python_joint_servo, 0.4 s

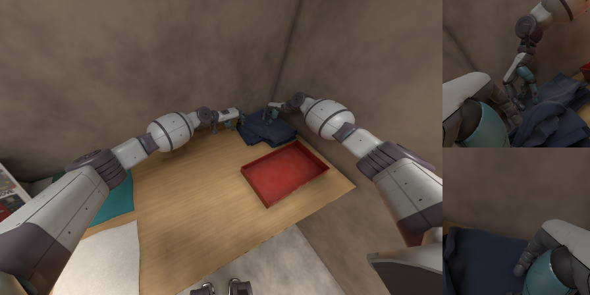R joints 67 44 -53 59 87 -46 -8, 874 -380 59, -3 32 -95, 98 20 3, 13, tips 23 35 152, 23 83 153, 9 54 87. L joints 74 19 -74 71 102 -23 -46, 807 -183 101, 20 -46 -86, -35 79 -50, 35, tips 21 -30 153, 30 -86 155, 6 -86 154. Torso joints 527. Base. Camera 155 -9 697, 64 -7 -77, -12 -99 0
right.servo_j([1.176, 0.764, -0.922, 1.031, 1.514, -0.804, -0.144])
right.gripper.move(0.013)
right.move_thumb(0.023, 0.035, 0.152)
right.move_index(0.023, 0.083, 0.153)
right.move_middle(0.009, 0.054, 0.087)
left.servo_j([1.285, 0.324, -1.296, 1.234, 1.785, -0.410, -0.806])
left.gripper.move(0.035)
left.move_thumb(0.021, -0.030, 0.153)
left.move_index(0.030, -0.086, 0.155)
left.move_middle(0.006, -0.086, 0.154)
torso.move(0.527)
base.move(0.000, 0.000, 0.000)

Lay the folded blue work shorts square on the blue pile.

right.servo_j([1.174, 0.762, -0.920, 1.027, 1.516, -0.800, -0.150])
right.gripper.move(0.016)
right.move_thumb(0.022, 0.034, 0.153)
right.move_index(0.022, 0.085, 0.154)
right.move_middle(0.009, 0.054, 0.083)
left.servo_j([1.439, 0.306, -1.517, 1.258, 1.560, -0.358, -0.380])
left.gripper.move(0.036)
left.move_thumb(0.021, -0.030, 0.154)
left.move_middle(0.006, -0.086, 0.155)
